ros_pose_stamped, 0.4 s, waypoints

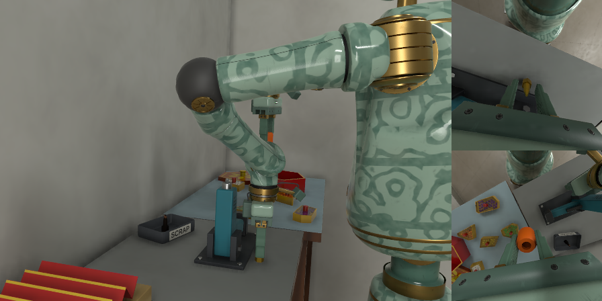R 406 -107 1024, 0 0 -100, 0 100 0, 32. L 326 107 791, 0 0 -100, -35 94 0, 35. Base. Camera 16 918 1140, 45 -88 -14, -89 -46 3
right_pose: {position: {x: 0.4058, y: -0.1069, z: 1.0241}, orientation: {x: 0.000, y: -1.000, z: 0.001, w: 0.002}}
right_gripper: {position: 0.0325}
left_pose: {position: {x: 0.3265, y: 0.1072, z: 0.7907}, orientation: {x: -0.178, y: 0.984, z: 0.001, w: 0.003}}
left_gripper: {position: 0.0354}
base: {forward: 0.0000, left: 0.0000, turn_left: 0.000}

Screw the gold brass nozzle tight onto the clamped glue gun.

right_pose: {position: {x: 0.4056, y: -0.1069, z: 1.0241}, orientation: {x: 0.000, y: -1.000, z: 0.001, w: 0.002}}
right_gripper: {position: 0.0225}
left_pose: {position: {x: 0.3261, y: 0.1073, z: 0.7774}, orientation: {x: -0.178, y: 0.984, z: 0.000, w: 0.004}}
